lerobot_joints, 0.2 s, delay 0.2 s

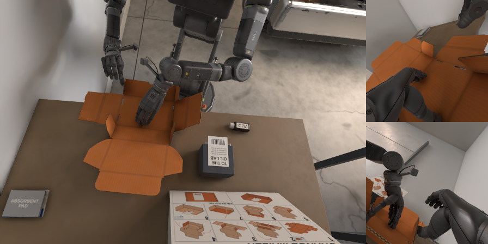R joints -2 40 -18 107 14 22 23, 476 -188 905, 80 51 -33, 28 18 94, 64, tips 16 8 124, 21 86 125, 4 87 125, -13 87 122, -27 88 110. L joints 49 7 -57 86 19 -73 47, 529 -61 816, 1 -12 -99, -97 24 -4, 96, tips 15 12 122, 21 -105 125, 4 -106 125, -13 -105 122, -28 -103 103. Torso joints 276. Base. Camera 879 135 1570, -42 -4 -90, -31 95 10
{"right_j1.pos": -1.7, "right_j2.pos": 40.4, "right_j3.pos": -17.8, "right_j4.pos": 106.9, "right_j5.pos": 14.3, "right_j6.pos": 21.5, "right_j7.pos": 22.9, "right_grip.pos": 66, "right_thumb_x.pos": 16.4, "right_thumb_y.pos": 7.6, "right_thumb_z.pos": 124.3, "right_index_x.pos": 20.9, "right_index_y.pos": 86.2, "right_index_z.pos": 125.5, "right_middle_x.pos": 3.8, "right_middle_y.pos": 86.6, "right_middle_z.pos": 125.3, "right_ring_x.pos": -12.5, "right_ring_y.pos": 86.9, "right_ring_z.pos": 121.7, "right_little_x.pos": -26.9, "right_little_y.pos": 87.7, "right_little_z.pos": 109.6, "left_j1.pos": 49.0, "left_j2.pos": 7.4, "left_j3.pos": -57.1, "left_j4.pos": 86.5, "left_j5.pos": 19.4, "left_j6.pos": -73.5, "left_j7.pos": 46.9, "left_grip.pos": 100, "left_thumb_x.pos": 15.1, "left_thumb_y.pos": 11.6, "left_thumb_z.pos": 122.1, "left_index_x.pos": 21.4, "left_index_y.pos": -104.7, "left_index_z.pos": 124.6, "left_middle_x.pos": 4.1, "left_middle_y.pos": -106.0, "left_middle_z.pos": 125.0, "left_ring_x.pos": -12.5, "left_ring_y.pos": -105.4, "left_ring_z.pos": 121.8, "left_little_x.pos": -27.5, "left_little_y.pos": -103.3, "left_little_z.pos": 102.8, "t1.pos": 275.6, "forward.pos": 0.0, "left.pos": 0.0, "turn_left.pos": 0.0}

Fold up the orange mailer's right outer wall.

{"right_j1.pos": -5.5, "right_j2.pos": 33.4, "right_j3.pos": -11.3, "right_j4.pos": 100.0, "right_j5.pos": 14.1, "right_j6.pos": 33.8, "right_j7.pos": 18.0, "right_grip.pos": 67, "right_thumb_x.pos": 15.0, "right_thumb_y.pos": 7.0, "right_thumb_z.pos": 124.3, "right_index_x.pos": 21.0, "right_index_y.pos": 86.0, "right_index_z.pos": 125.5, "right_middle_x.pos": 3.7, "right_middle_y.pos": 86.1, "right_middle_z.pos": 125.2, "right_ring_x.pos": -12.6, "right_ring_y.pos": 87.1, "right_ring_z.pos": 121.7, "right_little_x.pos": -27.3, "right_little_y.pos": 89.1, "right_little_z.pos": 109.2, "left_j1.pos": 48.1, "left_j2.pos": 7.4, "left_j3.pos": -57.6, "left_j4.pos": 85.0, "left_j5.pos": 19.2, "left_j6.pos": -71.8, "left_j7.pos": 47.0, "left_grip.pos": 100, "left_thumb_x.pos": 19.2, "left_thumb_y.pos": 6.6, "left_thumb_z.pos": 123.1, "left_index_x.pos": 21.3, "left_index_y.pos": -104.7, "left_index_z.pos": 124.7, "left_middle_x.pos": 4.2, "left_middle_y.pos": -109.2, "left_middle_z.pos": 125.5, "left_ring_x.pos": -12.5, "left_ring_y.pos": -105.6, "left_ring_z.pos": 121.8, "left_little_x.pos": -27.5, "left_little_y.pos": -103.4, "left_little_z.pos": 103.0, "t1.pos": 275.0, "forward.pos": 0.0, "left.pos": 0.2, "turn_left.pos": 0.0}
